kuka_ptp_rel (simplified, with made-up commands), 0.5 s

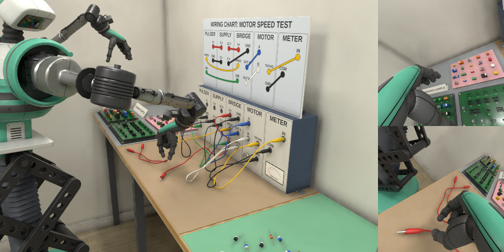R joints 94 88 -106 99 126 -74 -90, 356 -375 67, -10 0 -99, -3 100 0, 7, tips 15 31 124, 16 63 125, 7 44 74, -10 40 66, -21 39 60. L joints 97 40 -61 108 65 -101 58, 512 113 353, 0 0 -100, -100 0 0, 96, tips 15 12 123, 21 -106 124, 4 -106 125, -13 -107 122, -28 -104 102. Torso joints 254. Base. Camera -320 -1164 510, 67 67 -31, 70 -71 -1

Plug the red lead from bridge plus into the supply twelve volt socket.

R: PTP_REL {A1 4.03, A2 -9.05, A3 -6.80, A4 -5.34, A5 -1.95, A6 -9.62, A7 -17.59}
R: GRIP(6.9)
